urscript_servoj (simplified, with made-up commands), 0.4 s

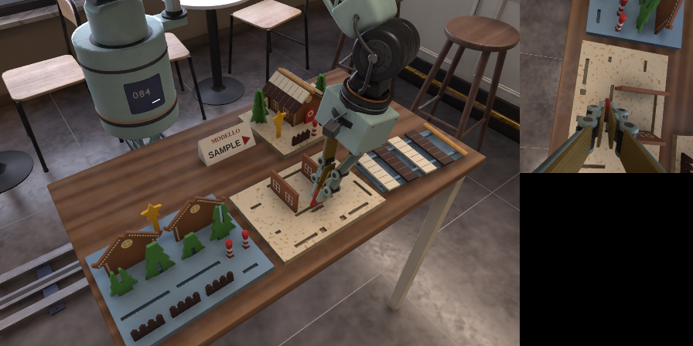R joints -12 51 84 -10 55 -72, 871 123 83, -12 -17 -98, -99 1 12, 5. Torso joints 152. Base. Camera 1289 -323 723, -59 40 -70, 57 82 -1
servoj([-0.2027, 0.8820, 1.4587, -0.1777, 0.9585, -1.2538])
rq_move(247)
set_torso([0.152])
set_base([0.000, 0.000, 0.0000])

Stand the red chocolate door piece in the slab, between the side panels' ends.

servoj([-0.2027, 0.8936, 1.4619, -0.1630, 0.9410, -1.2621])
rq_move(255)
